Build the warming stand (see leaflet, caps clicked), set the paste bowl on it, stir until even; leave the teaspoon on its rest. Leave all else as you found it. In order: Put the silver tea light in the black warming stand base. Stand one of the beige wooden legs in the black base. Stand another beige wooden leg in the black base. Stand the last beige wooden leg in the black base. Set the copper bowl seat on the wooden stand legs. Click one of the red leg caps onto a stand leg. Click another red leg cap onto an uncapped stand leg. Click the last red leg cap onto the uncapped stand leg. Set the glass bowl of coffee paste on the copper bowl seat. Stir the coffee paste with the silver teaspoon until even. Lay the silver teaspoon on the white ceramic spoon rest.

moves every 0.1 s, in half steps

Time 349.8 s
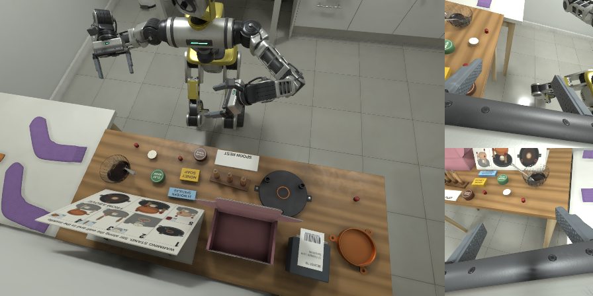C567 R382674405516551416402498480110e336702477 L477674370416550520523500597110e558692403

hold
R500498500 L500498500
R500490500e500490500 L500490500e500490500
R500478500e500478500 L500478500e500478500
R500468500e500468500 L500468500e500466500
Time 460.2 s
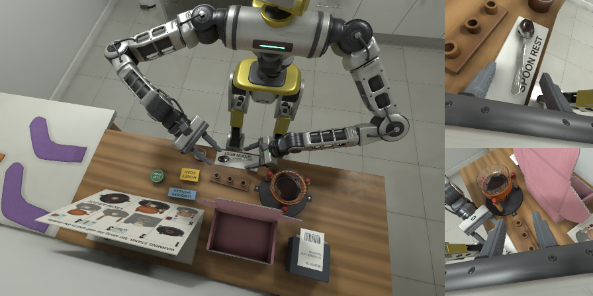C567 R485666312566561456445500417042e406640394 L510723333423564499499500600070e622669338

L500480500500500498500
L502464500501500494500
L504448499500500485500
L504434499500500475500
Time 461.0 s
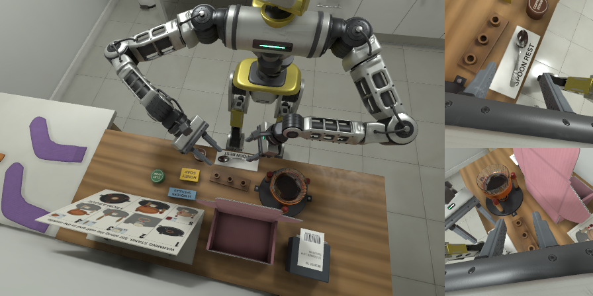C567 R485666312566561456445500417042e406640394 L511700333444583499498500600070e614655327

L502480500
hold
L500500500500500500500
hold
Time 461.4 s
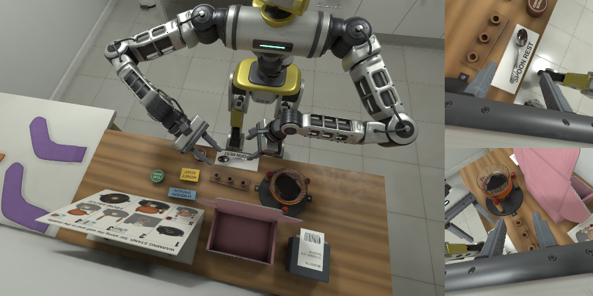C567 R485666312566561456445500417042e406640394 L512697333447585499498500600070e612653325

hold
hold
hold
hold
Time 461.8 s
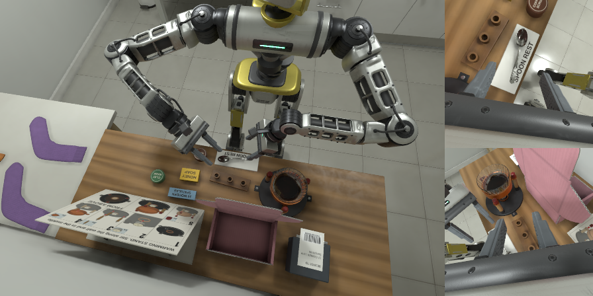C567 R485666312566561456445500417042e406640394 L512697333447585499498500600070e612653325

hold
hold
hold
hold
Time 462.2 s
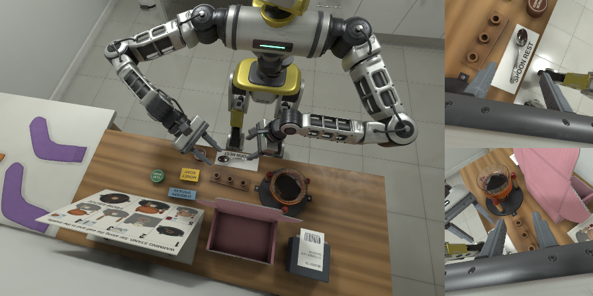C567 R485666312566561456445500417042e406640394 L512697333447585499498500600070e612653325

hold
hold
hold
hold
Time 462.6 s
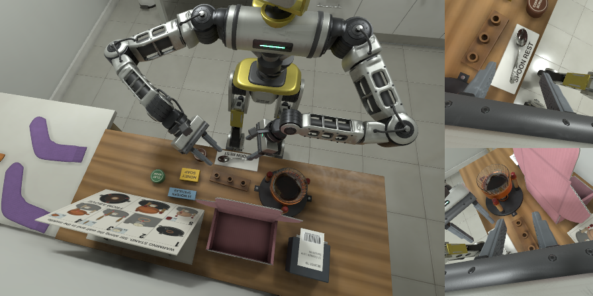C567 R485666312566561456445500417042e406640394 L512697333447585499498500600070e612653325

done
